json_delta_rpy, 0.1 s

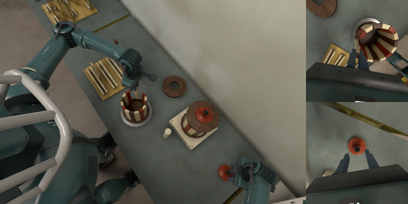R 548 -392 74, 0 0 -100, -84 -54 0, 47. L 410 163 173, 0 0 -100, -92 -39 0, 9. Base. Camera 256 -168 871, 24 30 -93, 81 -58 2

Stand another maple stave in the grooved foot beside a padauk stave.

{"left": {"position": {"x": 3.2, "y": -5.5, "z": -2.2}, "grip": 0.00}}
